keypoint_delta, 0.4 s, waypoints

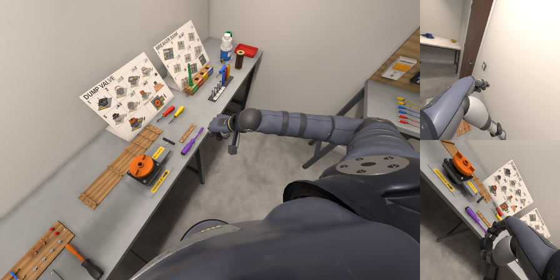R 41 566 386, 11 97 24, -92 0 40, 26, tips 16 25 125, 24 66 125, 6 66 125, -10 43 56, -22 41 51. L -506 150 97, -65 54 53, 63 0 78, 96, tips 15 12 123, 21 -106 124, 4 -106 125, -13 -107 122, -28 -104 102. Base. Head -22 57. Camera 1613, 0 84 54, 100 0 0

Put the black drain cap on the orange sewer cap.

R500500500486500506515500494t500513497i499494498m500494498r500500500l500500500 L501500500499500500499499500 B500500641 E501499
